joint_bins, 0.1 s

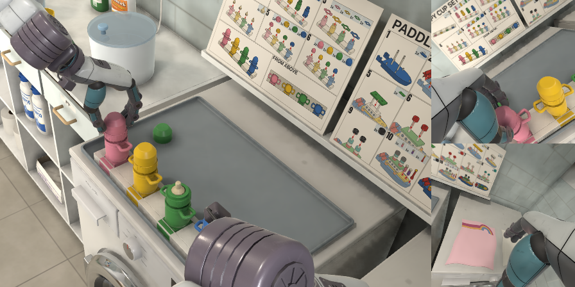R joints 104 65 -71 103 -113 72 -142, 770 -378 304, 1 0 -100, 100 0 1, 119, tips 21 -14 152, 30 130 154, 6 130 154. L joints 130 66 -124 132 -136 72 -83, 607 292 143, 3 -1 -100, -94 -34 -2, 38, tips 21 -28 153, 34 -86 154, 8 -86 154. Torso joints 491. Camera 531 -653 912, 23 71 -66, 96 -26 6

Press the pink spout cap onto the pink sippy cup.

128 128 128 128 128 128 128 255 128 128 128 128 128 128 128 128 128 128 128 128 128 128 128 128 47 128 130 129 128 127 129 128 127 129 128
